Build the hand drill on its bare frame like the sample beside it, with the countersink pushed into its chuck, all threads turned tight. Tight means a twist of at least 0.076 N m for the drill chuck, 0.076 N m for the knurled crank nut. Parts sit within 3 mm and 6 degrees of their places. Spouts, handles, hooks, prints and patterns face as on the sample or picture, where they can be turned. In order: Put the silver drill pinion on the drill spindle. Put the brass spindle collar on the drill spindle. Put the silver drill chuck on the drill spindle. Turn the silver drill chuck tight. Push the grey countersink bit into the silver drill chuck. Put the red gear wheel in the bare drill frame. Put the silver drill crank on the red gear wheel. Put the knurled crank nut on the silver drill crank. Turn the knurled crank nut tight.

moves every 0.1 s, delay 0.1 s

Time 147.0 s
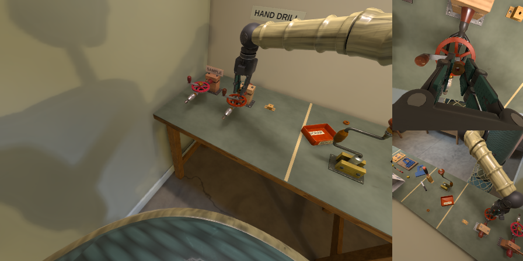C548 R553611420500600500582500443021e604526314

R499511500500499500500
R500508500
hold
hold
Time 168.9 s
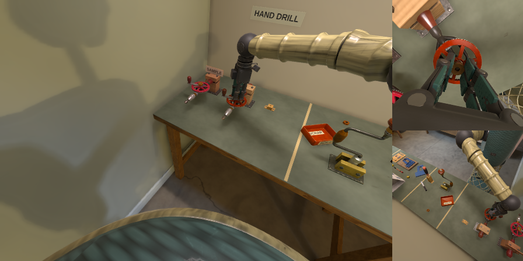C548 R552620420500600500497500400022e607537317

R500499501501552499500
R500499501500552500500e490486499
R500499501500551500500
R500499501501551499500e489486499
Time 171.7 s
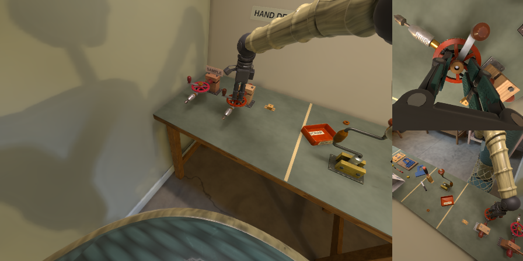C548 R552620421500600500514499599032e580511315

R500500500500450500500
R500500500499449500500e521515501
R500500500499449500500
R500501500500450500500e519516501
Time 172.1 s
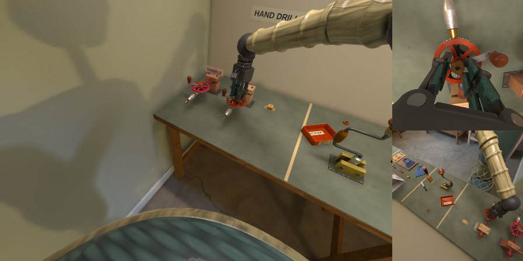C548 R552620421500600500441500581032e590517315

R499500500500450500500
R499500499500449500500
R500500500500450500500e516515501
R500500500500450500500
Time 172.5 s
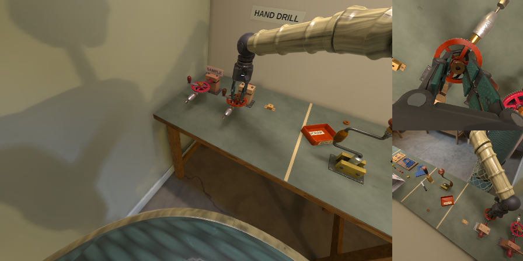C548 R552620421500600501401500516032e597523316

R500500500500449500500e513515501
R500500500500449500500
R499500500500449500500e510515502
R500500500500450499500
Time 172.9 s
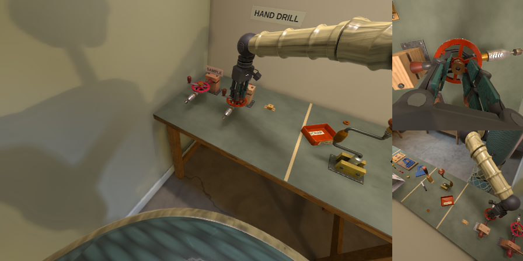C548 R552620421500600501418500442032e603529316

R500500500500450500500e509514501
R499500499499449500500
R500500500500449500500e508513501
R500500500500450500500e508514501
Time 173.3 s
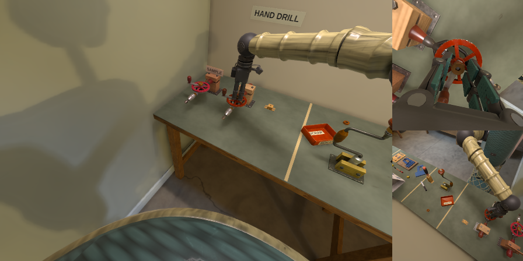C548 R552619421500600500482500402032e607535317

R500500500500450500500
R500500500500449500500e506512501
R499500500500449500500
R499500500500449500500e505512501
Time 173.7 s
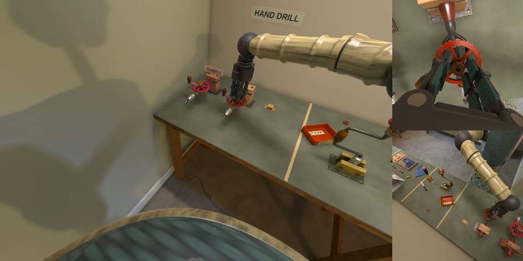C548 R552619421500600500556500417032e610541317

R500500500500453499500
R500500500500468500500
R499499500500485500484
hold
